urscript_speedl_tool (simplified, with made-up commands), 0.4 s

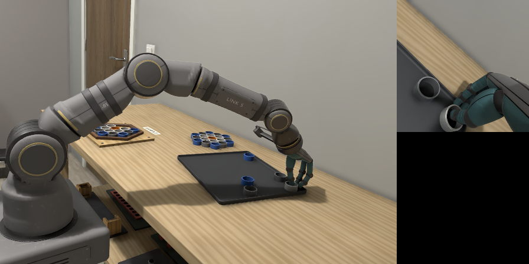R 294 352 800, 0 100 0, 93 0 37, 6, tips 13 30 105, 18 49 106, 3 49 105. Base. Camera 374, 3 28 96, 100 -10 0

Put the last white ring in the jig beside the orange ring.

speedl(in_tool([0.000, 0.000, 0.000, 0.00, 0.00, 0.00]), a=5)
rq_move(255)
set_thumb([0.000, 0.016, 0.000])
set_index([0.000, -0.014, 0.001])
set_middle([0.000, -0.012, 0.000])
set_base([0.000, 0.000, 0.000])
